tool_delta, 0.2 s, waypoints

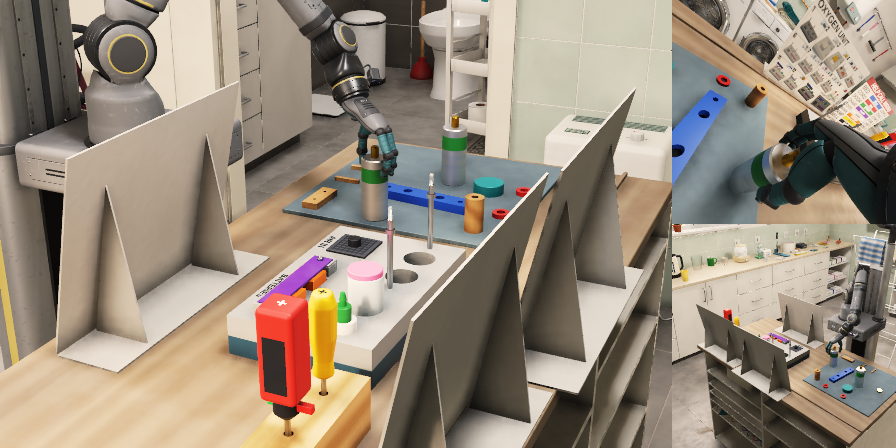R 59 584 1633, -1 100 0, 54 0 -84, 57, tips 13 4 104, 20 74 105, 5 74 105. Base. Camera 689, -1 39 92, 100 1 0

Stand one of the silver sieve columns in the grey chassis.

R499500501500501500487t500507500i500493500m500494500
